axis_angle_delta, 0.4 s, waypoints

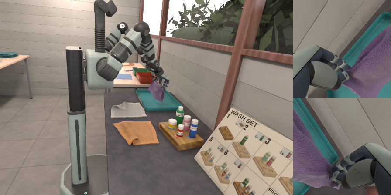R 506 -60 187, 0 -1 -100, 100 6 0, 1, tips 14 27 104, 18 41 105, 3 41 106, -11 39 102. L 514 122 190, -1 1 -100, -99 11 1, 1, tips 12 -37 102, 18 -51 106, 3 -51 105, -11 -43 102. Base. Camera -99 -1235 578, 35 87 -34, 93 -35 8

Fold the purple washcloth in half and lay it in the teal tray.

right position: 0.0 0.0 0.0; gripper: 0.0; thumb: 0.5 4.2 -2.5; index: -0.4 -2.6 -1.6; middle: 0.2 -1.4 -0.9; ring: 0.0 0.0 0.0
left position: 0.0 0.0 0.0; rotation: 0.75 -0.37 0.54 0.1; gripper: 0.0; thumb: 0.7 -3.2 -2.1; index: -0.2 2.8 -1.4; middle: 0.1 1.3 -0.6; ring: 0.0 0.0 0.0
base: 0.0 0.0 0.0
